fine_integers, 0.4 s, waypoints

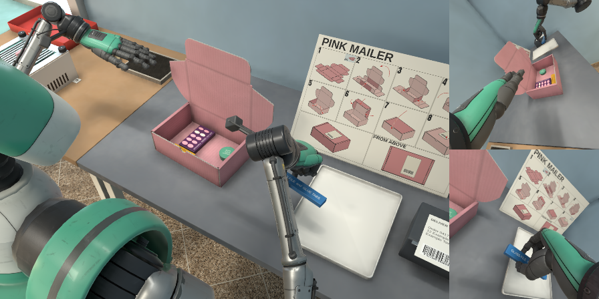R 476 -287 128, -1 -1 -100, 98 -19 -1, 10, tips 16 29 124, 16 62 125, 7 45 63, -10 43 56, -22 42 51. L 531 257 181, 8 -23 -97, -33 91 -25, 29, tips 56 -104 74, 27 -143 97, 4 -154 102, -18 -145 97, -40 -124 85. Base. Camera -38 -479 783, 57 40 -72, 54 -84 -5
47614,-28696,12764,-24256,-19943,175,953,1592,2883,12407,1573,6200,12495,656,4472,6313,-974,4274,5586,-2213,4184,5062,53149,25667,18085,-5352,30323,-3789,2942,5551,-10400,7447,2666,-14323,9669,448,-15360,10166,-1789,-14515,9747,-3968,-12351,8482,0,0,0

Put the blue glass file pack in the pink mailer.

47225,-20643,12764,-18179,-25511,79,0,1816,4577,11906,1848,4734,11961,645,4374,6435,-991,4230,5577,-2182,4186,5053,53224,25629,18013,-5352,30319,-3785,2911,5535,-10425,7464,2658,-14326,9663,460,-15297,10226,-1777,-14422,9828,-4021,-12400,8340,2,3,1
